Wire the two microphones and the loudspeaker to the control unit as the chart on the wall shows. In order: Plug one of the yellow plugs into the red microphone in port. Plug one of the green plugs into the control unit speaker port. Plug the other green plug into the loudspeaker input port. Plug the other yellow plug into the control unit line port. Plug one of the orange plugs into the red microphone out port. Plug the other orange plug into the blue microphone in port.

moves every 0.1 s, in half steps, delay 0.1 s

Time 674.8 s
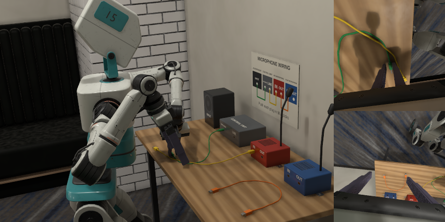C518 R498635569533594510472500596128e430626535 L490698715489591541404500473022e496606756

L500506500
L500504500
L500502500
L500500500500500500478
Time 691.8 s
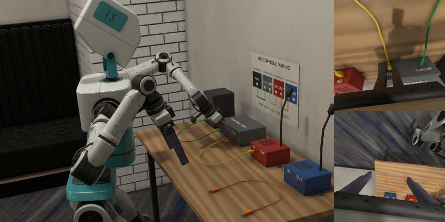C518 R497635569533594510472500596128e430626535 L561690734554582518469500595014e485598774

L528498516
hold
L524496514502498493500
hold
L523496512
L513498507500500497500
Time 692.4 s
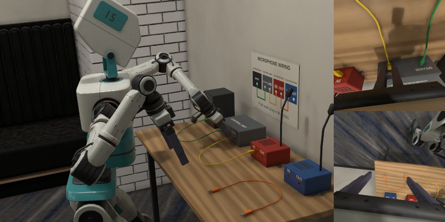C518 R497635569533594510472500596128e430626535 L562690735554582518469500595014e486599774

L503498503500500500500
L497500500500500500500
L493500498500500503500
hold
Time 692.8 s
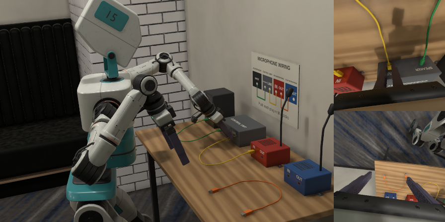C518 R498635569533594510472500596128e430626535 L562690735553583518469500595014e485599775

hold
L500500500500500500500
hold
hold
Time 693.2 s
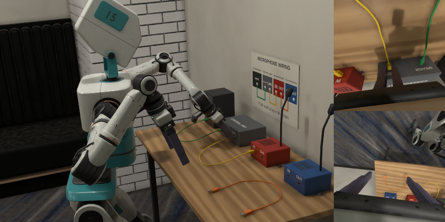C518 R498635569533594510472500596128e430626535 L562690735553583518469500595014e485599775

hold
L497500500500500500519
hold
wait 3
L500498500
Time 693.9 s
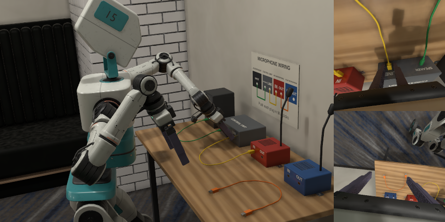C518 R498635569533594510472500596128e430626535 L562690735553583518469500595033e485599775

R500500500500502500495 L500498500
R508508501500514500500 L482482497
R521516504500528500489e499482498 L458458493500500503500
R532522508500542500500 L440440499500502503500
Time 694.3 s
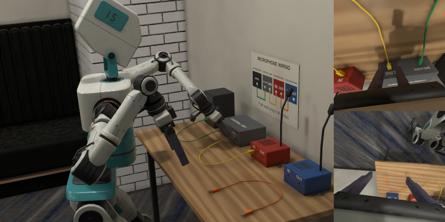C518 R499637569534594507480500598117e430625535 L559688734553583518469500595033e485598775

R539528507500554500492 L428434512500504503500
R543530509500558500500 L421440530498508504500
R546532509500560500493 L418448548498510507500
R546532509500562500500 L417454556499510508500e400506580
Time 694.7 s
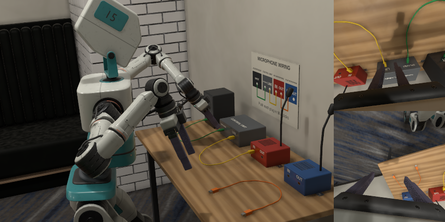C518 R509644571533594491525500597102e437617534 L541673740552585514474500597033e468589789

R546532509500562500493 L418456561499510508500e392524576
R546532509502562499500 L416456562499512508500e382526567
R545532508502562499492 L415456560499512508500
R545532508502562499500 L417456559500510510500
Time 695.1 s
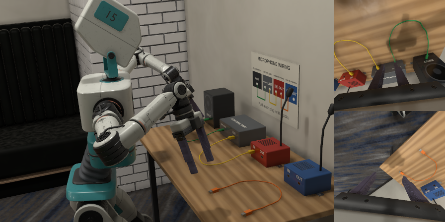C518 R518650573526594479562500579088e448611535 L525664751549587509482500598033e449593801

R546532509500562500493 L418456561500510510500
R546532509500562500500 L418456561499512508500
R546532509502562499493e569480532 L415456560499512508500
R545532508502562499500 L415456560500512510500
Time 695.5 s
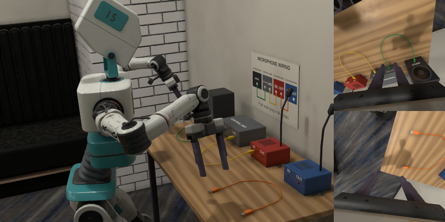C518 R529658575511594469593501536073e469605542 L505653765544590504491500600033e419611809

R547532508502562499492 L417456559500512510500
R546534509502562499500 L418456561500512510500
R546532509500560497493 L418456561500510510500
R545532508500560497500 L424460556500510510500
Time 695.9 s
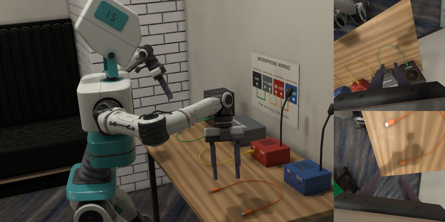C518 R538664576498595468600501495058e480604549 L489644776540592500500500600033e409623808

R545532508502560499493 L432464549502510509500e471512493
R546532509502562499500e549504548 L447472540501506507500e472498494
R547532508500562497492 L461478528502504506500e478494498
R547532508500560497500 L478486518e486492498
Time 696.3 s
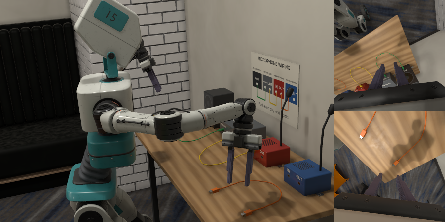C518 R549672578482595474584501445043e494606562 L475637786535594498506500600033e402627806

R545536508500560497494
R541540506499556498500 L498500501498500501500
R535548505499550498500
R522552502500536497500
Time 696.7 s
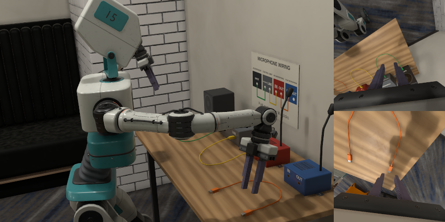C518 R557680580474595482557500418037e501610571 L474636787534594498507500600033e401626805

R510550497500520497500
R502534496499508498500 L500500500
R500514497499504498500
R500504500
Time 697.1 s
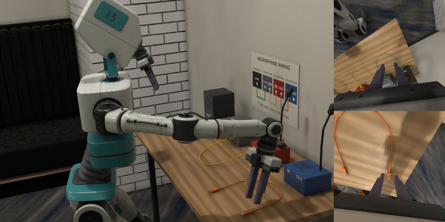C518 R559689580472595486545500410037e504615576 L474636787534594498506500600033e401626805

hold
hold
hold
R493514495500494500494
R485530491502488499491
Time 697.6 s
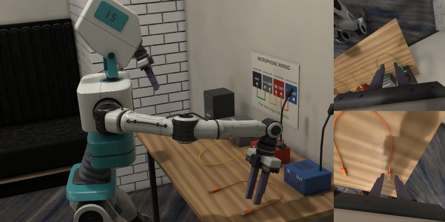C518 R559689580473595486545500411037e504616575 L474636787534594498506500600033e401626805

R481538489502488499500
R483536491501492502500
R488530494
R493522498500498500500
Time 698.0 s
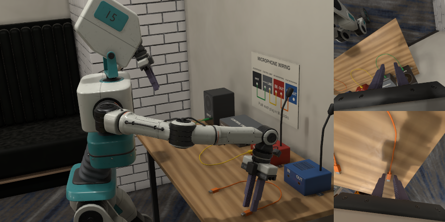C518 R555696578474595484551500414028e501618571 L474636787534594498506500600033e401626805

R496512498
R499504498
R500502500
R500500500500500500472
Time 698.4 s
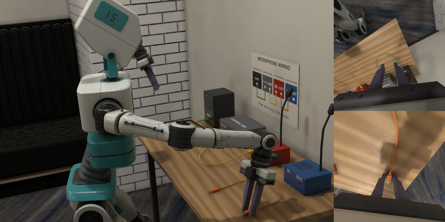C518 R554700577474595484552500415028e501619571 L474636787534594498506500600033e401626805

R500500500
hold
hold
hold
hold
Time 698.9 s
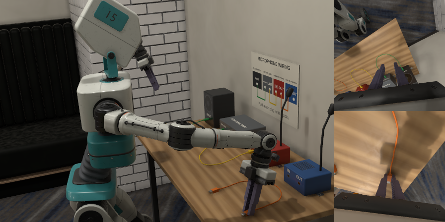C518 R554700577474595484552500415015e501619571 L474636787534594498506500600033e401626805

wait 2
R503476503500490500500
R503452507500478500500
R506452511500466500500
R507470512500456500500
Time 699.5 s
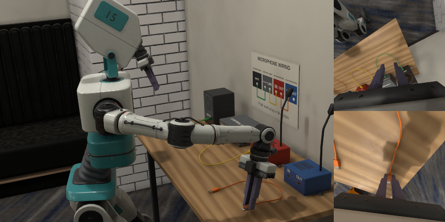C518 R555692579477595480564500423015e500616569 L474636787534594498506500600033e401626805

R507484515500450500500
R507488518500450500500
R509492521501450502500
R509494524501450502500
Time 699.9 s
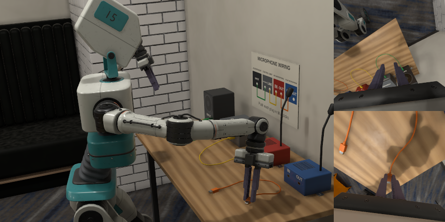C518 R557689582484595474586500449015e500614568 L474636787534594498506500600033e401626805

R510496528500450500500
R509498531500450500500
R509498534500450500500
R509500537500450500500
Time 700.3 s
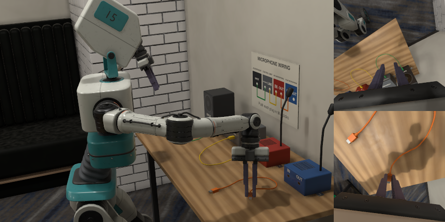C518 R559689588495595470599500485015e500613568 L474636787534594498506500600033e401626805

R508500539500452500500
R509500544500452500500
R509500549500450500500e503488507
R510500551502450499500
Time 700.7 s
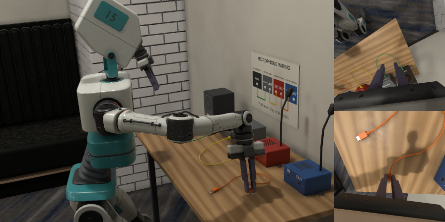C518 R561689599508595470596500527015e500611570 L474636787534594498507500600033e402627805

R508498552501450502500
R508500555501450502500
R509502559500450500500
R509500562500450500500
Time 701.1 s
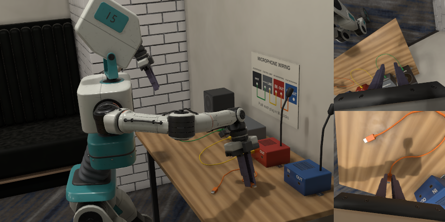C518 R563689611519595475579500561015e502610572 L474636787534594498506500600033e402627806

R508500565500450500500
R508500568502450499500
R508500571502450499500
R508500573500450500500
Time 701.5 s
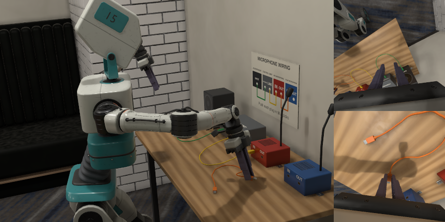C518 R565689623526595483555500584015e503611575 L474636787534594498506500600033e402627806

R507500576500450500500
R508500578502450499500
R509502582502450499500
R508504586500450500500
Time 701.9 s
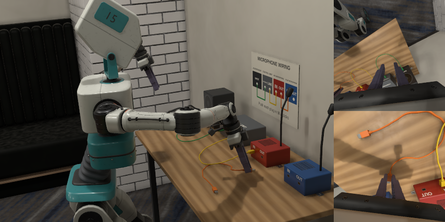C518 R567689643531595495515500599015e507611583 L474636787534594498506500600033e402627806

R510504589500450500500
R514504588500452500500
R525506582502458499500
R535508569502466499500
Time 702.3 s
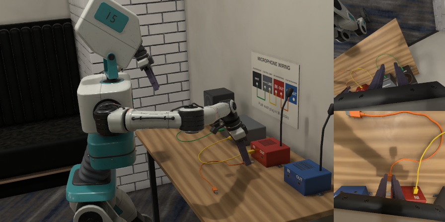C518 R569690660530595505483500598015e510613591 L474636787534594498506500600033e402627806

R538508547500478500500
R532504528502490499500
R520504512502496499500
R510502502
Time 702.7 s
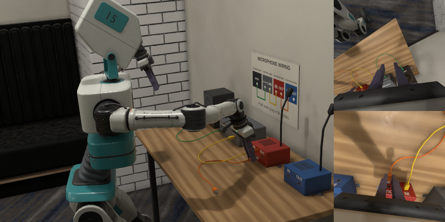C518 R577691669529595510469500595015e512616602 L474636787534594498506500600033e402627806

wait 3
R500500500
hold
hold
R509498508498500501500
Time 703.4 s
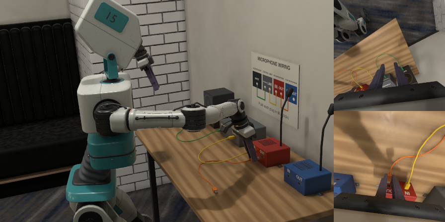C518 R577691669529595510469500595015e512616603 L474636787534594498506500600033e402627806

R518498513497500503500
R516500510
R511500507499500498500
R511500504
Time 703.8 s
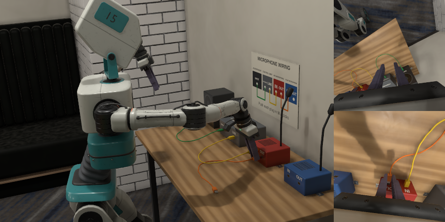C518 R580691671528596508469501595015e513617608 L474636787534594498506500600033e402627806

R511500504
R514498504502500499500
R518498506
R521498507502500496500
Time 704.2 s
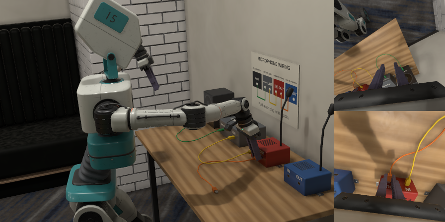C518 R582691671528596508469501595015e513617610 L474636787534594498506500600033e402627806

R523498507502500493500
R530496509502500490500
R535496508504500489500
R529496507
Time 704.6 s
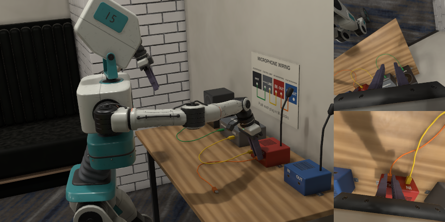C518 R584691672529595508469501595015e513618613 L474636787535594498507500600033e402627806

hold
hold
R515496503502500496500
R504498502502500499500
R498498501500500500500
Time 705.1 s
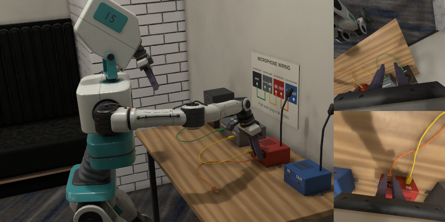C518 R584691672529595508469501595015e513618613 L474636787535594498506500600033e402627806

R494498499
hold
hold
hold
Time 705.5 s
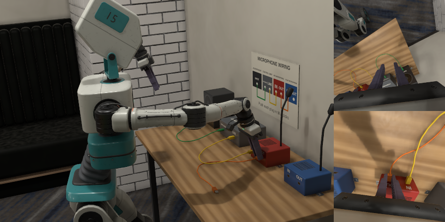C518 R584691672529595508469501595015e513617612 L474636787534594498506500600033e402627806

R500498500500500500500
hold
hold
hold
R500500500
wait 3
R500500500500500500519
hold
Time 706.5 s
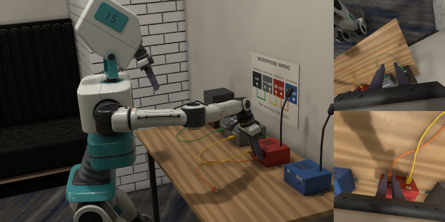C518 R584691672529595508469501595015e513617612 L474636787534594498506500600033e402627806

hold
hold
R496494498
R478472492501502502500
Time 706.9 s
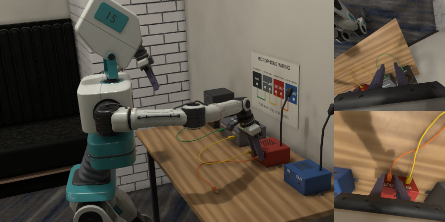C518 R584691672529595508469501595034e513617612 L474636787534594498506500600033e402627806

R459450484501508502500
R445444473500522497500
R434456463501538494500
R434478456501550492500
